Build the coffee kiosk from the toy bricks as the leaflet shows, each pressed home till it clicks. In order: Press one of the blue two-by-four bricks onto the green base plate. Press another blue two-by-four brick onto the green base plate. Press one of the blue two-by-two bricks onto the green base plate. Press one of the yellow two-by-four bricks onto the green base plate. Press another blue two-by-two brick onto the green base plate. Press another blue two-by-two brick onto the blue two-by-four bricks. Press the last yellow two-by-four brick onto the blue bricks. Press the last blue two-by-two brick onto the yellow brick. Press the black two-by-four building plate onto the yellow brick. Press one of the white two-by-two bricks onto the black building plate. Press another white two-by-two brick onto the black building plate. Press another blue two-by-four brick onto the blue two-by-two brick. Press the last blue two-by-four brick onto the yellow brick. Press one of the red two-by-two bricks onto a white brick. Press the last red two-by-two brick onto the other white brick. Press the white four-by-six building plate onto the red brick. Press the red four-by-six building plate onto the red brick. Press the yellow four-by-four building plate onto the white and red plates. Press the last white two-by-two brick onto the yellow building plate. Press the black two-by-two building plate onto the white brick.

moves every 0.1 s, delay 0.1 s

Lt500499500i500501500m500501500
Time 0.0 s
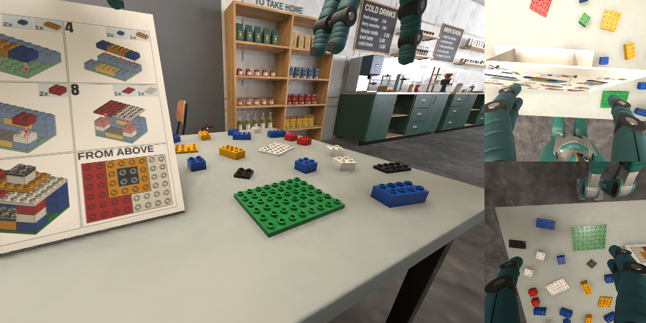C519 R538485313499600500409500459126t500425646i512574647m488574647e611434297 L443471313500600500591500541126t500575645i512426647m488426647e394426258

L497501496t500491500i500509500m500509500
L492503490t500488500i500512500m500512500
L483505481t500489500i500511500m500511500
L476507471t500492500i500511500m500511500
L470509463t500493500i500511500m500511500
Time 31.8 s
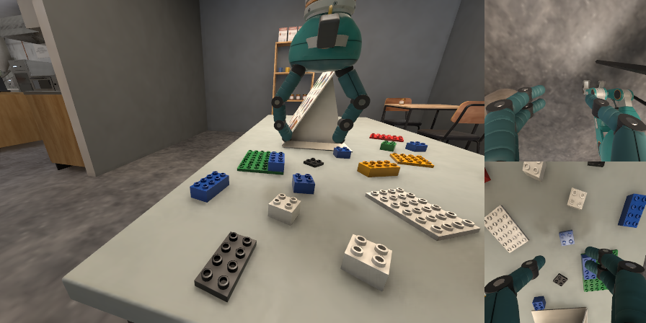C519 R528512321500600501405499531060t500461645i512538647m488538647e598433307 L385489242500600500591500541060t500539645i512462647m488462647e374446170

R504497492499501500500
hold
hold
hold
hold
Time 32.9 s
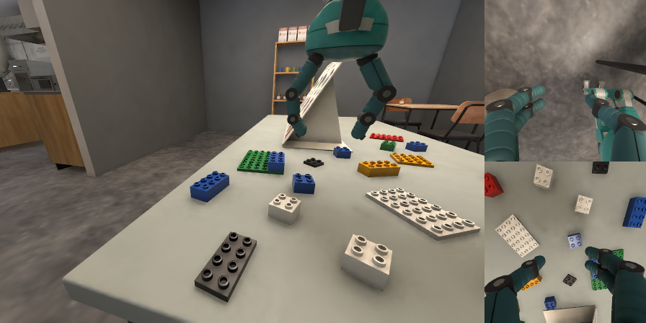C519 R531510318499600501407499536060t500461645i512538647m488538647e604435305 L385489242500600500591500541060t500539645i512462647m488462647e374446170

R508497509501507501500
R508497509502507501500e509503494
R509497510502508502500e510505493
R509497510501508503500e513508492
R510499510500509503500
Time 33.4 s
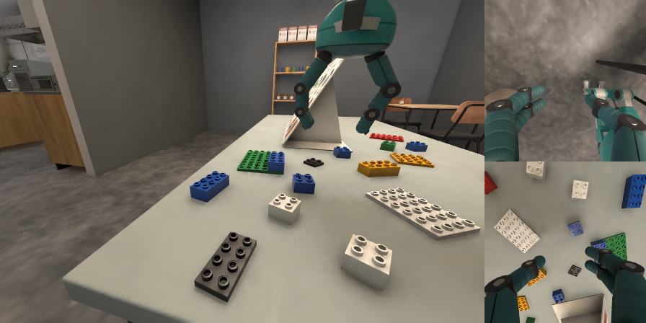C519 R536508323497600504412495548060t500461645i512538647m488538647e609438301 L385489242500600500591500541060t500539645i512462647m488462647e374446170

R508500509500509503500
R507501508500509503500
R506502508499509504500e510517497
R504503508498508505500e509521499
R500504507498507505500e507521501
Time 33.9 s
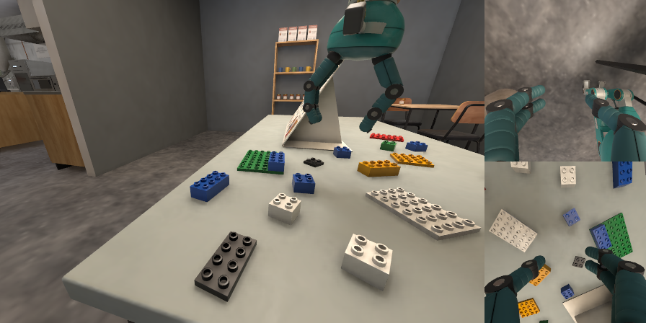C519 R540508328491599504422490562060t500461645i512538647m488538647e615446299 L385488242500600500591500541060t500539645i512462647m488462647e374446170

R497506506497507505500e504523504
R494508504497506505500e503526505
R490508503496505505500e499525508
R487508502496504505500e496526510
R483508501496502504500e493525514
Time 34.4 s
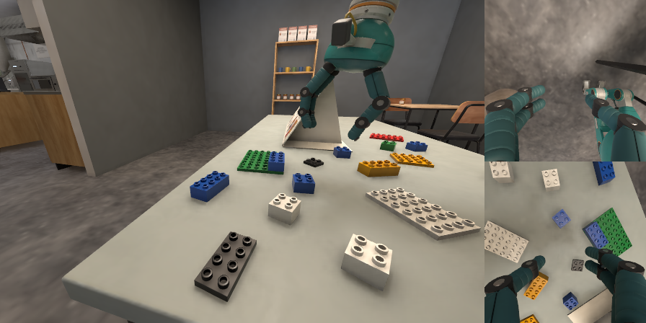C519 R538512331481598500432487572060t500461645i512538647m488538647e617459301 L385489242500600500591500541060t500539645i512462647m488462647e374446170

R480508500495501504500e487524516
R476507499495500504500
R474506497496498503500
R472505495496497502500e478517520
R470504494497496501500e476511521
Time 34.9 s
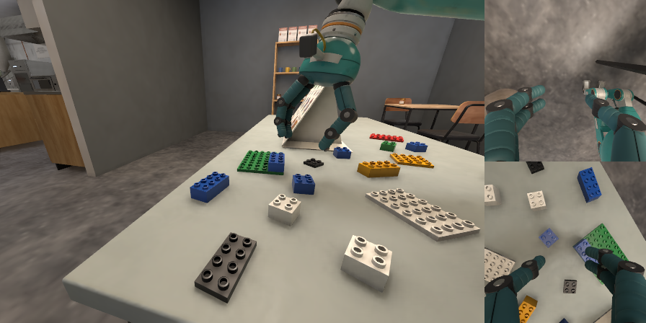C519 R526516330474596491433488573060t500461645i512538647m488538647e610473310 L385489242500600500591500541060t500539645i512462647m488462647e374446170

R469502493498495500500e472508522
R470501492498495499500e471506521
R471500492499494498500e470503520
R472499491500494498500e468499519
R473498490501494497500e470497517
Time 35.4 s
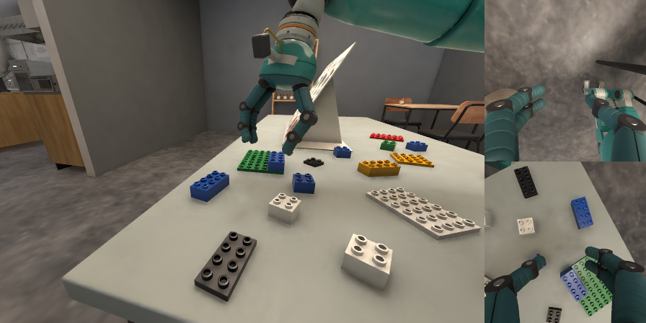C519 R509517326476596485426493567060t500461645i512538647m488538647e594477322 L385488242500600500591500541060t500539645i512462647m488462647e374446170

R476498491502494496500e468493516
R478497492503493496500e470491514
R480497491504494496500e471490512
R482496492504495496500e473488510
R485496493504495495500e474486509
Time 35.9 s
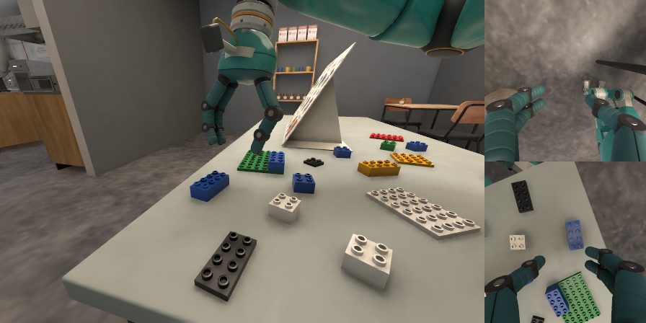C519 R496516321486598487418496557060t500461645i512538647m488538647e577474330 L385488242500600500591500541060t500539645i512462647m488462647e374446170

R487496495505495495500e476487507
R488497496505496496500e479488505
R490497496504497497500e481488503
R492497496504497497500e485490503
R494497498504497497500e485490502
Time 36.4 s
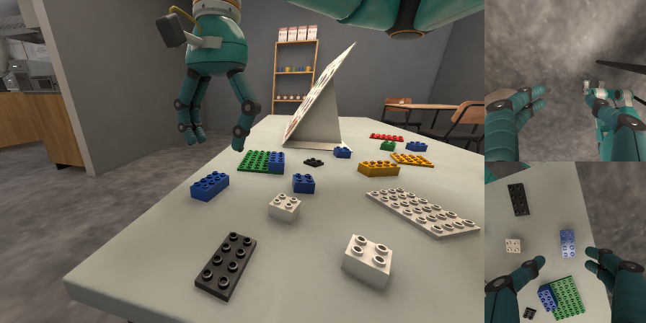C519 R488514318495600494413499550060t500461645i512538647m488538647e565467334 L385489242500600500591500541060t500539645i512462647m488462647e374446170

R495498498503498497500e487490501
R496498499502499498500
R498499499502499499500
hold
hold
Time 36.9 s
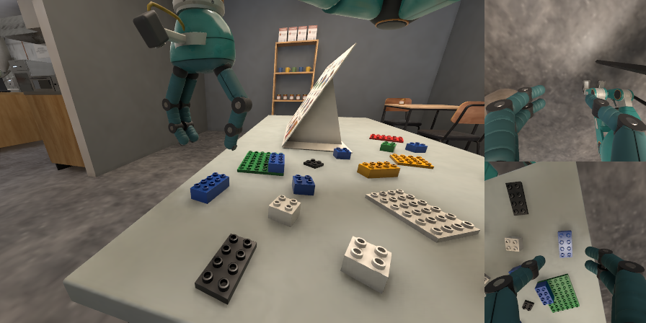C519 R486513317500600500412500547060t500461645i512538647m488538647e559463335 L385489242500600500591500541060t500539645i512462647m488462647e374446170

R499501500
R499506500
R500512500
R501518500
R500522501
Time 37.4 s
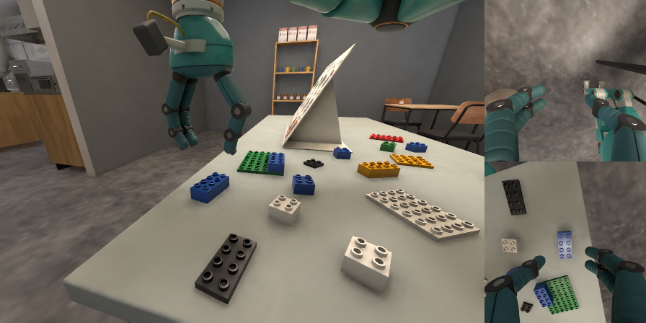C519 R486516317500600500411500547060t500461645i512538647m488538647e559465335 L385489242500600500591500541060t500539645i512462647m488462647e374446170

R500519500
R500513500
R500507500
hold
hold
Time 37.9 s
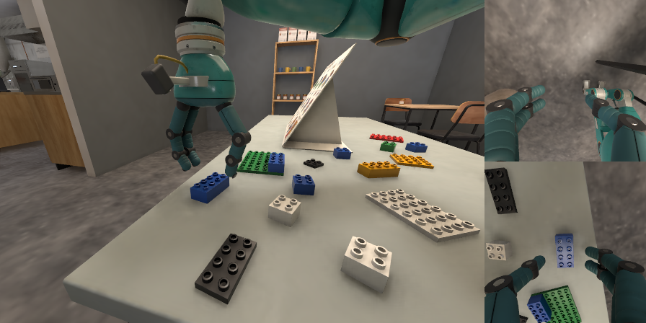C519 R486525318500600500411500546060t500461645i512538647m488538647e559470335 L385489242500600500591500541060t500539645i512462647m488462647e374446170

hold
R500502500t500505500i500495500m500495500
R500506499499500500500
R500512499t500505500i500495500m500495500
R500515500t500505500i500495500m500495500e499504500
R500512500t500505500i500495500m500495500
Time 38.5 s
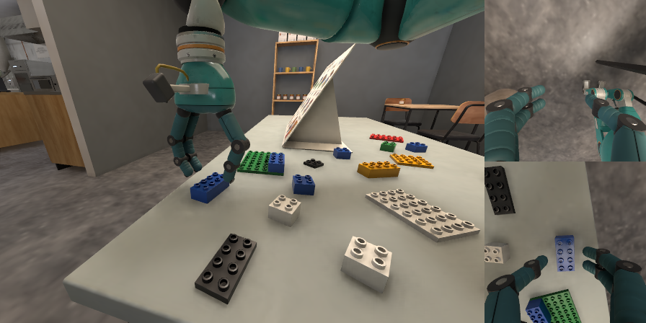C519 R486527317500600499411500546051t500465645i512534647m488534647e559471335 L385489242500600500591500541060t500539645i512462647m488462647e374446170

R500507500i500497500m500497500
R500504500t500512497i500491498m500491498
Rt500504499i500497499m500497499
Rt500499500i500500501m500499500
Ri500503501m500503501
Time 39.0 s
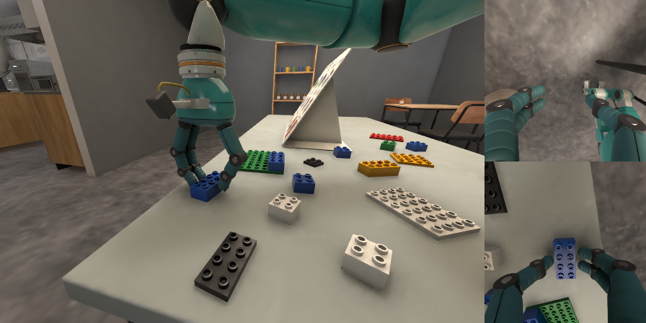C519 R486531317500600499411500546033t500475644i512526646m488526646e559472335 L385489242500600500591500541060t500539645i512462647m488462647e374446170

Rt500502501i500497501m500498501
Rt500507501i500492500m500493501
R501500500t500503500i500497500m500497500
Rt500502500i500497500m500497500
R500498500i500499500m500494500
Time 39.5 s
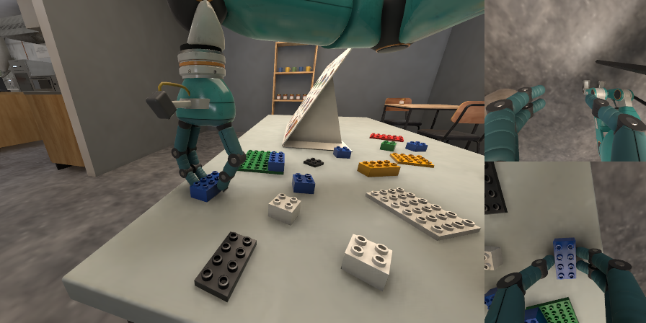C519 R486531317500600499411500546030t500476646i512523647m488523647e559472335 L385489242500600500591500541060t500539645i512462647m488462647e374446170

R500492500t500501500i500499500
R501484501m500499500
R505475505500499500500t500505499i500496499m500498499
R511471513500497500500t500509497i500494498m500495497
R522480526500495499500t500511497i500492498m500492497
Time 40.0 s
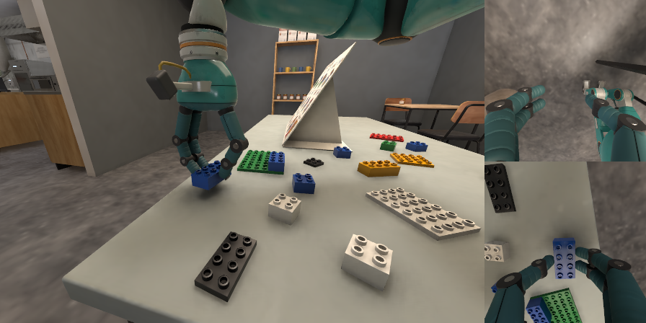C519 R487524318500600499411500546029t500476646i512523647m488522647e560468335 L385489242500600500591500541060t500539645i512462647m488462647e374446170

R531491537500493499500
R536498542500492500500i500492498
R536499543501491500500
R536499542501491500500
R535499541500492500500e527492489
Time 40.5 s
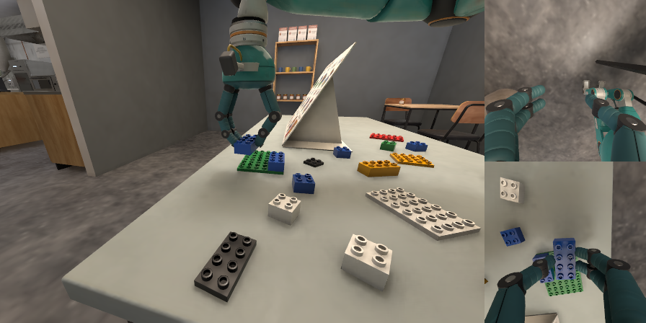C519 R504518338500600500406500534027t500477645i512522646m488521647e578463331 L385489242500600500591500541060t500539645i512462647m488462647e374446170

R532501537500493500500e519492491
R527502531501494499500
R519505522
R511507514
R505505506
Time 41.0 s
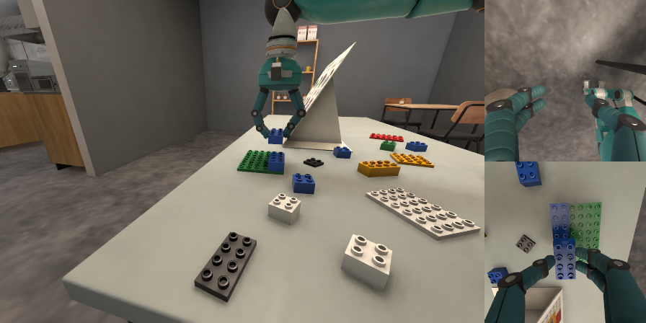C519 R520519356500600500403500523027t500477645i512521646m488521647e588461326 L385489242500600500591500541060t500539645i512462647m488462647e374446170

hold
R500500500
hold
Rt500512496i500490497m500490497
R500501500499499501500t500521491i500484494m500484494
R500504500497498502500t500527488i500479492m500479492
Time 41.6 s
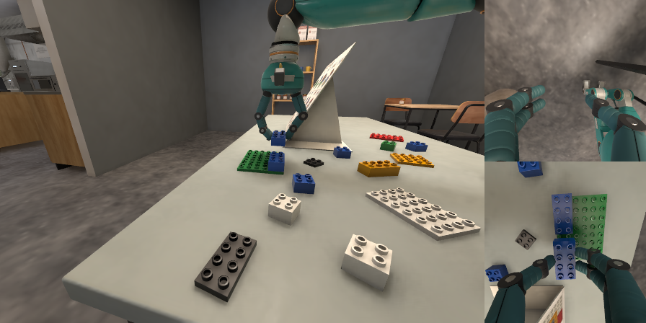C519 R521521358500600500403500522027t500477645i512521646m488521646e589461326 L385489242500600500591500541060t500539645i512462647m488462647e374446170

R500511500m500479492
R500517500499500501500t500526488i500479492
R500516500
R500511500
R499506499
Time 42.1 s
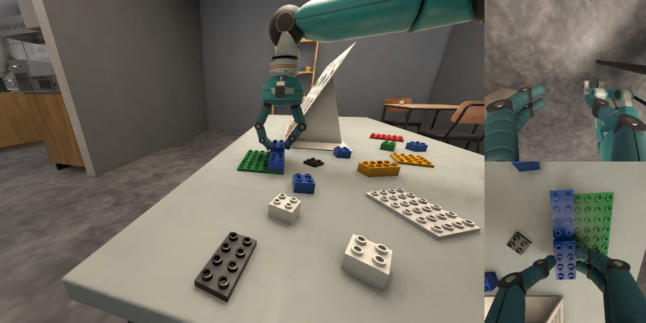C519 R521527358498600497402499521025t500479645i512521646m488521646e589464326 L385489242500600500591500541060t500539645i512462647m488462647e374446170

R498503498
R500501498
R502501499
R501501500
R500503501
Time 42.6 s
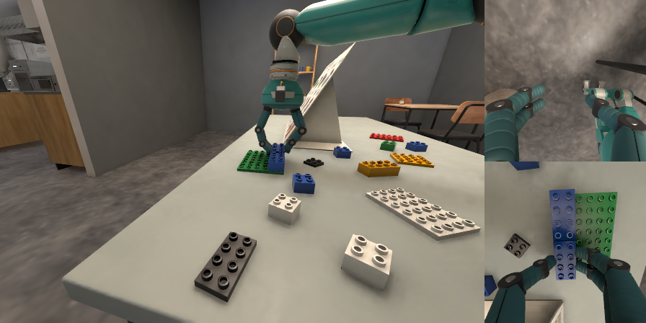C519 R521529357498600497402499521025t500479645i512521646m488521646e589465326 L385489242500600500591500541060t500539645i512462647m488462647e374446170

R500506501
R500510501
R500512501
R500513500
R500514500
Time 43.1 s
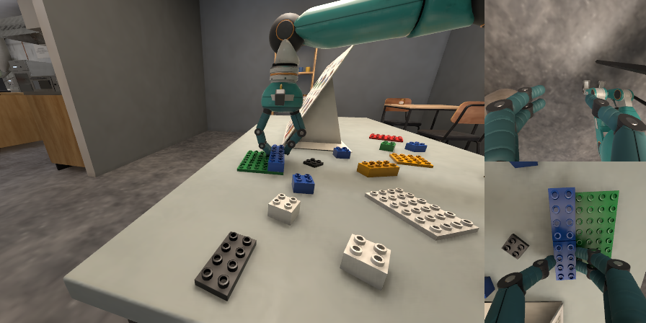C519 R521530357498600498402499521025t500479644i512521646m488521646e589465326 L385489242500600500591500541060t500539645i512462647m488462647e374446170

R500515500
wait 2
R500511500t500520492i500485495m500485495
R500507500t500507498i500495499m500495499
R500503501t500499500i500501500m500501500
R501500500t500498500i500502500m500502500
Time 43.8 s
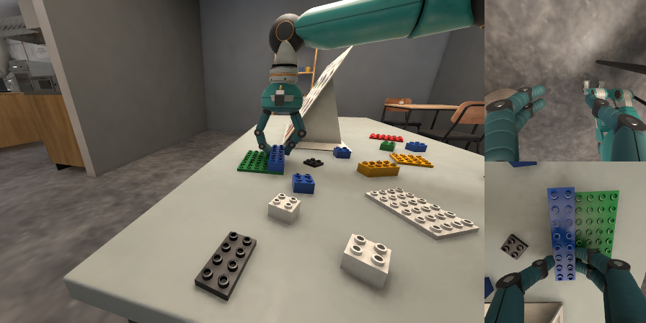C519 R521530357498600498402499521026t500477644i512520645m488520646e589465326 L385489242500600500591500541060t500539645i512462647m488462647e374446170

R501498500t500498500i500503500m500503500
R500496500t500497500i500504500m500504500
R499488500t500487501i500513501m500514501
R500482497t500486501i500514501m500515501
R502481481500499500500t500489501i500512501
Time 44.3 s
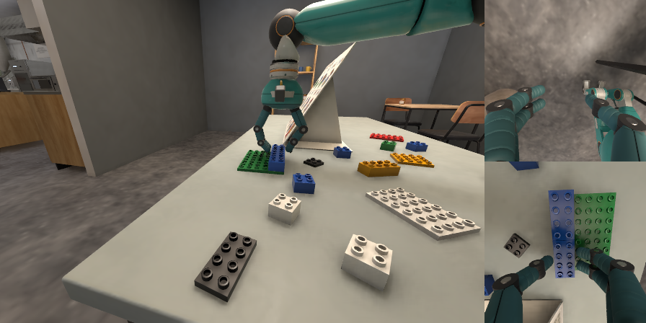C519 R521527357498600497402499521038t500471645i512526646m488526646e589464326 L385489242500600500591500541060t500539645i512462647m488462647e374446170

R504484463501498500500
R505491449501498499500e518486489
R506499442501498499500e516487488
R505504443500498499500
R505506450500498500500
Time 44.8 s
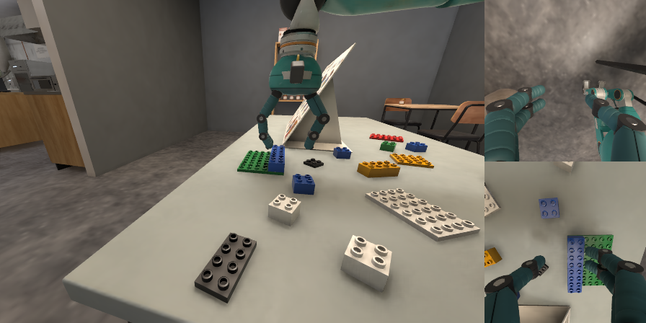C519 R523521336499600500402499518060t500461646i512538647m488538647e597458321 L385489242500600500591500541060t500539645i512462647m488462647e374446170

R503507465
R502508478
R501505490
R500502497
hold
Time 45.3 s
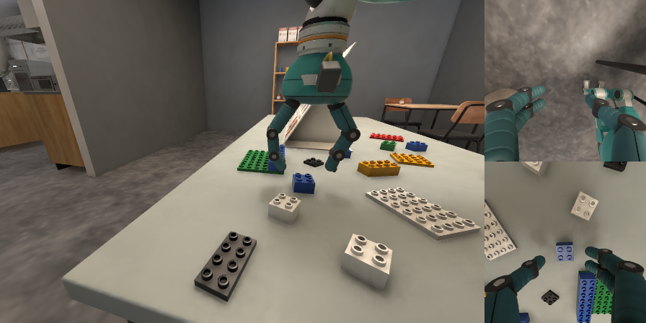C519 R524524319499600501401499516060t500461646i512538647m488538647e599458319 L385488242500600500591500541060t500539645i512462647m488462647e374446170

hold
R500503500499500499500t500504500i500496500m500496500
R500507501t500505500i500495500m500495500
R500512501t500505500i500495500m500495500
R500514500t500505500i500495500m500495500
R500512500t500505500i500495500m500495500
